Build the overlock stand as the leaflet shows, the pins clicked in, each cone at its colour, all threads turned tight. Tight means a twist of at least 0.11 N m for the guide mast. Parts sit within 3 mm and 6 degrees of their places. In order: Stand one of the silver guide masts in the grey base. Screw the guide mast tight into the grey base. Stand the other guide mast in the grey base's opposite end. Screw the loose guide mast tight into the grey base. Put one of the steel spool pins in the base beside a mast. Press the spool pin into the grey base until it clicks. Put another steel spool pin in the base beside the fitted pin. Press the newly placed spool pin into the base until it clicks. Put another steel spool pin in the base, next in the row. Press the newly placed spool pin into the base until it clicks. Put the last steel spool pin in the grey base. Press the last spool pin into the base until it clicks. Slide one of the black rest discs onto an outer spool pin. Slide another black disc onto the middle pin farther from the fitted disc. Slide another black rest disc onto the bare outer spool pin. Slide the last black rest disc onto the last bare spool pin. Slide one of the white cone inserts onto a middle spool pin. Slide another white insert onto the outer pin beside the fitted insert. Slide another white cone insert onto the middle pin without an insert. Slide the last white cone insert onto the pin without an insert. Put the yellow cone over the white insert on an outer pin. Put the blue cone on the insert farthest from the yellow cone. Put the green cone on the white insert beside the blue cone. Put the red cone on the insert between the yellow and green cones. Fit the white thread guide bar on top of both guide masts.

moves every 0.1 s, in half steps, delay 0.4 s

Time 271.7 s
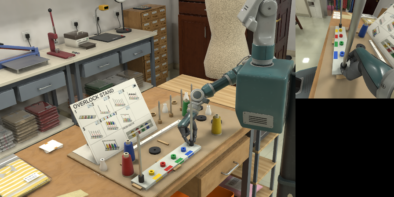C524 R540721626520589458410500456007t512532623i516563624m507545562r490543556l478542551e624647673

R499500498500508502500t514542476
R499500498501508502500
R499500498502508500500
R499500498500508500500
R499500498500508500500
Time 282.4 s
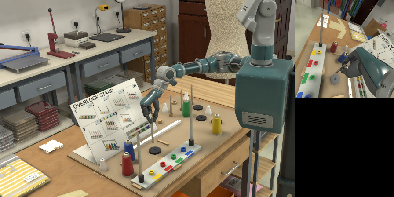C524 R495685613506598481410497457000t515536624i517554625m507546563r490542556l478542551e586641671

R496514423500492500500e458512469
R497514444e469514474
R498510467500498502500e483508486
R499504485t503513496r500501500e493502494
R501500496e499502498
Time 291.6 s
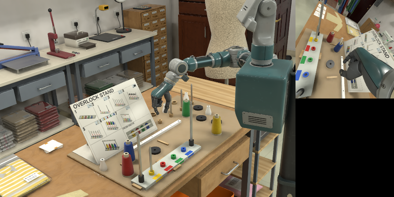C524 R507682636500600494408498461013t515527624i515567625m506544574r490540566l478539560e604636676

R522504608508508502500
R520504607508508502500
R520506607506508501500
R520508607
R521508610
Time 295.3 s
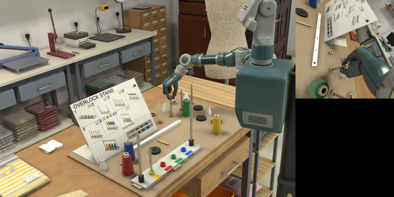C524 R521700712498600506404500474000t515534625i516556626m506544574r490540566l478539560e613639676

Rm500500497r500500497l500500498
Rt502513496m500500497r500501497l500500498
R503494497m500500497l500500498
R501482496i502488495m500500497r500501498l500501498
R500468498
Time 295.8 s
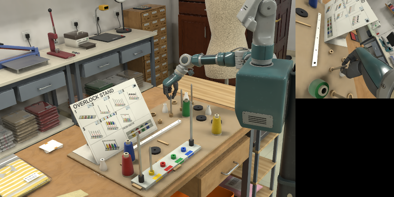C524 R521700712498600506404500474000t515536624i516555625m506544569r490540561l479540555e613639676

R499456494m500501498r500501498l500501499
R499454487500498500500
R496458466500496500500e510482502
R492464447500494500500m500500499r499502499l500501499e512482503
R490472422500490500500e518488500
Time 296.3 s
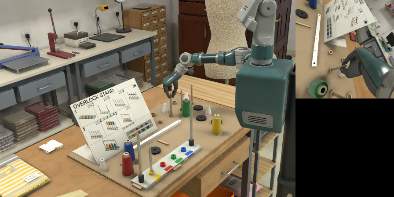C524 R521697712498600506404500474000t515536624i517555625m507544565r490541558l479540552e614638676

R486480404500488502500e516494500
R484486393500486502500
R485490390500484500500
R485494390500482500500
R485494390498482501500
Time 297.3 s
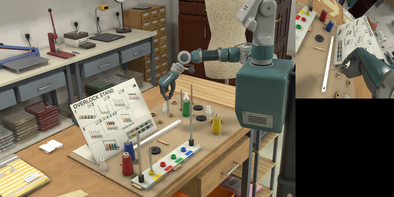C524 R515685674496600506410499456000t515536624i517555625m507545563r490543556l478542551e618633677

R487502390498482501500e458512496
R487502390500482500500e452512495
R487504388500480500500e448512494
R487504388498482501500t503513496
R487504390498484501500
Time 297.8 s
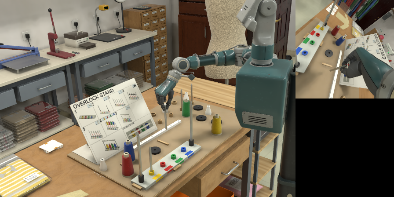C524 R511685645494600505420498440000t515536624i517555625m507545563r490543556l478542551e611635676

R489506391500484500500
R490508393500484500500
R490510403500488502500
R493510416500490502500
R496510437
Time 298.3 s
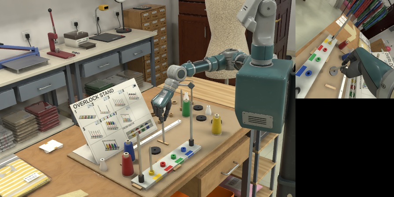C524 R507686619493600503430497429000t516536624i517555625m507545563r490543556l478542551e596639674

R500510457500496500500
R501506478
hold
hold
hold
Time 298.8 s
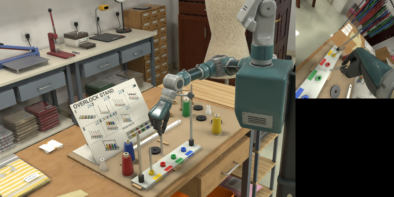C524 R504689593492600502439497421000t516536624i517555625m507545563r490543556l478542551e580644668

hold
R499500496
hold
R500500498
hold
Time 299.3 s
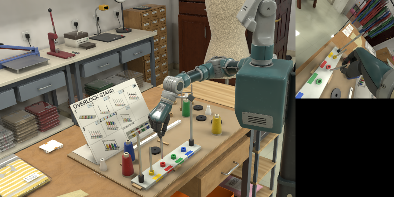C524 R504690590492600502440497420000t516536624i517555625m507545563r490543556l478542551e579645667

hold
hold
R501500494
R502500490
R503502486
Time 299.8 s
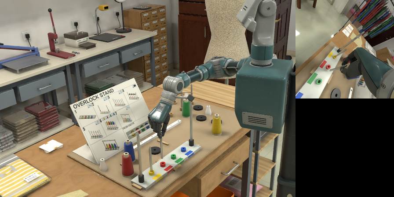C524 R504690591492600502440497420000t516536624i517555625m507545563r490543556l478542551e579645667

R502502484e492496498
R502502484
R501500486
R503500486
R503502486
R503506486
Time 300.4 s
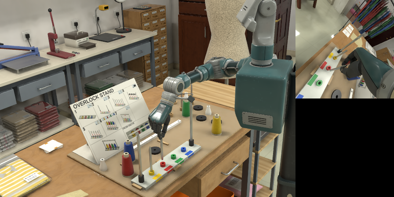C524 R504691589492600502440497420000t516536624i517555625m507545563r490543556l478542551e578645666

R502506490
R501506494
hold
R500504498
hold
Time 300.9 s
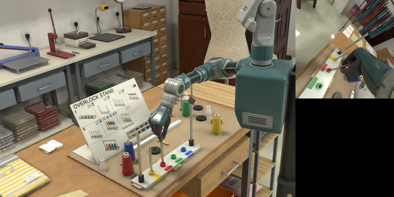C524 R505691586492600502440497420000t516536624i517555625m507545563r490543556l478542551e576646665

R500502498
R501502496
R501504496
hold
R502502499
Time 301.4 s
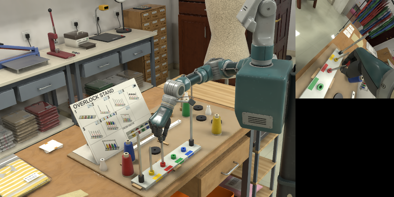C524 R505693585492600502440497420000t516536624i517555625m507545563r490543556l478542551e576646665

R503502497
hold
R501502494
hold
R501504496
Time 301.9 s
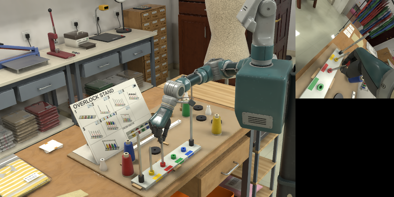C524 R505693585492600502440497420000t516536624i517555625m507545563r490543556l478542551e576647665

R501504496
R501504496
R500500498t503513496i501489496
R500498498
hold
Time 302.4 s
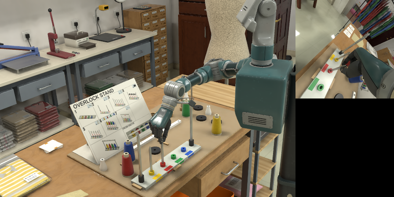C524 R505694585492600502440497420000t516536624i517555625m507545563r490543556l478542551e576647665

hold
hold
hold
Rt502509497i501491497
Rt500503499i500497499
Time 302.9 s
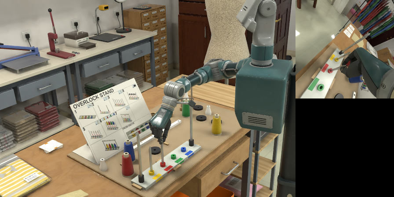C524 R505694585492600502440497420000t516536624i516555625m507545563r490543556l478542551e576647665

Rt500499500i500501500
Rt500499500i500501500
Rt501498500i500502500
Rt501498500i500502500
Rt500494500i499507500m500500502r500499502l500499501
Rt499496500m500499505r500498504l500498504
Rm500499504r500499503l501497504
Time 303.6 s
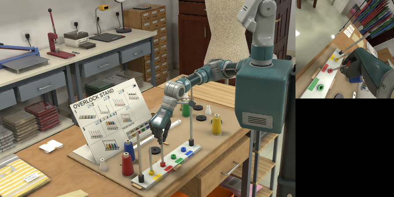C524 R505694585492600502440497420001t516535624i516557626m507545563r490543556l478542551e576647665

Rm500499507r500499506l501499505
Rm500500504
Rm500501504r500500504l500500503
R501496496m500500502r500500502
R501486496m500500502r500500502l500500502
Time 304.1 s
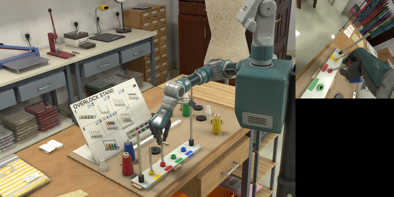C524 R505694585492600502440497420009t515530624i515564626m507544567r490541559l478539554e576647665

R501474496m499500502
R501466496l501500501
R499464496r500499501
R495472488m500500501
R488484483
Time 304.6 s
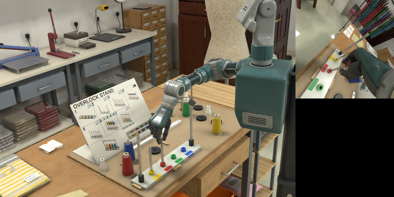C524 R505692585492600502440497420009t515530624i515565626m507544573r490541565l478539559e576647665

R486498480
R490508483
R498514491
R502514499
R506514501
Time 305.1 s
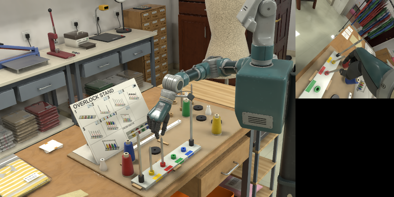C524 R503686583492600502440497420009t515529624i515565626m506544574r490540566l479539559e573644664

R506516501t500499501
R504520501
R504522501
R502518500t501496501
hold
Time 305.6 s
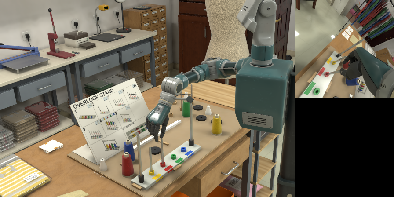C524 R503688582492600502440497420008t515531624i515565626m506544574r490540566l479539559e572645663

Rt502494502
Rt502493502
R502512499t502492502
R502494499t502492502
R503478503t502490502i500502500
R505470512t501495501
R512474529500502500500t499501499
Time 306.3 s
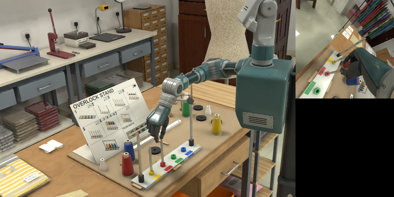C524 R503689582492600502440497420006t514533624i515565626m506544574r490540566l479539559e572646663

R517484559500506500500t499503499
R520490587500510500500t499503499e573480538
R525496603500512500500e587478539
R524498606500514500500
R524500606500516500500
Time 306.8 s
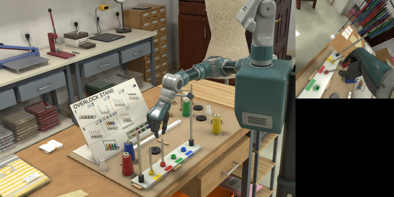C524 R504685585492600502439497421016t516524626i515566626m506544574r490540566l479539559e574643665

R524500606500518498500
R526500609502518499500
R526500609502518499500
R524500606502518500500
R524500606500520500500
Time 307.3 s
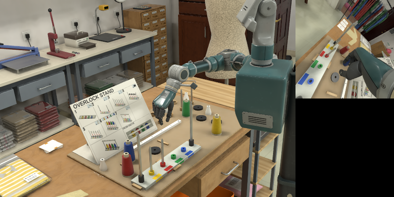C524 R510683612492600503430496428013t515527625i515566626m506544574r490540566l479539559e596638674

R524500608500520498500e557480501
R524500608502520499500e549480499
R524500608502520500500e542484498
R524500606500520500500
R526500607500520498500
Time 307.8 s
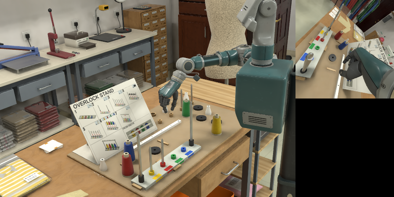C524 R516683642493600504419497441013t515527625i515566626m506544574r490540566l479539559e616635677

R526502609502520499500
R524502608502520499500
R524500608502518500500
R524502606502518500500
R526504607502518499500
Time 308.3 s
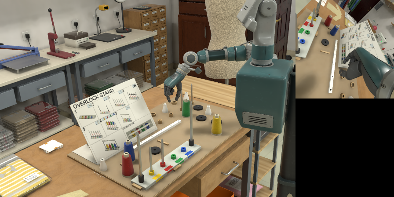C524 R523684672495600505410498457013t515527625i515566626m506544574r490540566l479539559e627631676

R527504605500516498500
R525504604500514500500e474502504
R527508605502514500500
R526510599502514499500
R523516575502510499500
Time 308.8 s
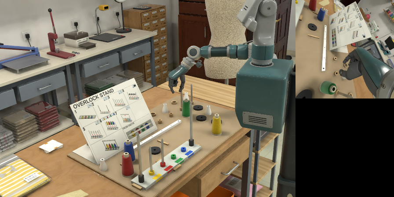C524 R530685701497600507404499473013t515527625i515566626m506544574r490540566l479539559e628631676

R518516547502506500500
R509510521
hold
R501496496
hold
